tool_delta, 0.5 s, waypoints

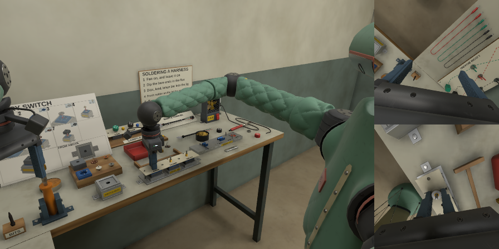R -135 480 803, 0 100 0, -40 0 92, 22. L -329 273 372, 0 100 0, -31 0 -95, 110. Base. Camera 535, 0 37 93, 100 1 0

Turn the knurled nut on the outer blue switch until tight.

R500500500500500605478 L500500500 B500500500
